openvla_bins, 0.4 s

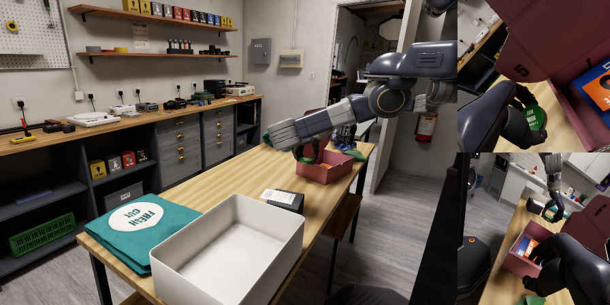R 624 -53 1338, -5 100 6, -74 0 -67, 30, tips 15 24 125, 21 69 126, 4 69 126, -12 70 122, -28 72 109. L 351 31 1162, 0 94 33, 65 25 -72, 46, tips 15 -14 124, 21 -73 125, 4 -77 125, -13 -72 122, -27 -72 109. Base. Camera 1336, -1 -94 -33

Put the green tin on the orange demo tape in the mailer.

128 128 128 128 128 128 80 128 128 128 128 128 128 128 128 128 128 128 128 128 128 128 187 112 174 127 131 128 82 128 128 128 128 128 128 128 128 128 128 128 128 128 128 128 128 128 128
